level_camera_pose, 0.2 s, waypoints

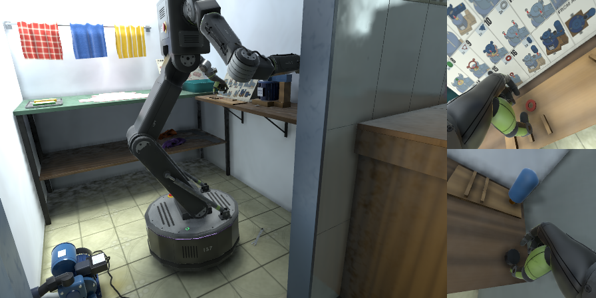R 412 219 1129, 0 100 0, 100 0 9, 29, tips 15 16 124, 15 77 126, 6 44 74, -10 40 66, -21 39 60. L -26 234 1906, -1 100 1, -86 0 -51, 23, tips 16 -21 106, 17 -73 107, 6 -44 74, -10 -41 66, -21 -39 60. Base. Camera 1027, -1 32 95, 100 3 0
R603555532500600500600500509029t500500500i500500500m500500500r500500500l500500500 L493559727499600501414500449023t500500500i500500500m500500500r500500500l500500500 B500500500

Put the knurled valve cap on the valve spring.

R603556532500600500600500509029i500499500m500499500r500500499
